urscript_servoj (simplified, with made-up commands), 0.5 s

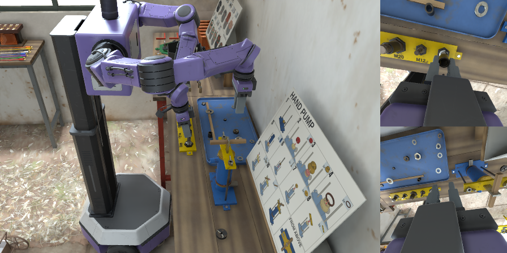R joints 118 49 63 97 -42 -100 68, 526 -243 272, 0 0 -100, 9 -100 0, 24. L joints 100 -18 61 90 -72 -74 135, 343 -150 78, 21 2 -98, 9 -100 0, 23. Torso joints 809. Base. Camera 339 -1198 931, 1 79 -62, 100 0 2
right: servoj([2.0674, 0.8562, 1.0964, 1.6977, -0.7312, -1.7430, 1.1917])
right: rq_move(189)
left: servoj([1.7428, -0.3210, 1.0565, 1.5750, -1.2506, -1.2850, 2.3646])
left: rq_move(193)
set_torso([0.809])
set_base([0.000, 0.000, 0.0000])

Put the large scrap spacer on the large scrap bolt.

right: servoj([2.0695, 0.8561, 1.0967, 1.6976, -0.7284, -1.7457, 1.1926])
left: servoj([1.6090, -0.3152, 1.0410, 1.5212, -1.3567, -1.3144, 2.3775])
left: rq_move(210)
set_torso([0.807])
set_base([0.000, 0.000, 0.0003])
